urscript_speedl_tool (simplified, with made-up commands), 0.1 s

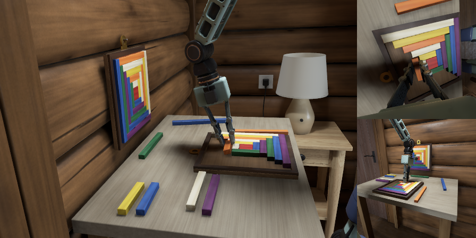R 132 356 901, 27 96 -7, 93 -28 -22, 19. Base. Camera 403, -1 30 95, 100 5 0

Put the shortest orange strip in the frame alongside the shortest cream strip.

speedl(in_tool([0.004, 0.004, 0.006, 0.02, 0.03, 0.01]), a=5)
rq_move(230)
set_base([0.000, 0.000, 0.00])
